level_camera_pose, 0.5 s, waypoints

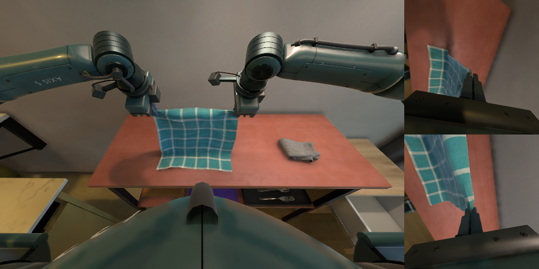R 113 274 358, 1 91 42, 1 -42 91, 2. L -158 273 358, 0 91 42, 0 -42 91, 2. Base. Head 0 47. Camera 1267, 0 73 68, 100 0 0
R528569339501591542501458591002 L460568340500591542500458591002 B500500500 E500500

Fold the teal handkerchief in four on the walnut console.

R529584356501592538500462592002 L460584356500592538500462592003
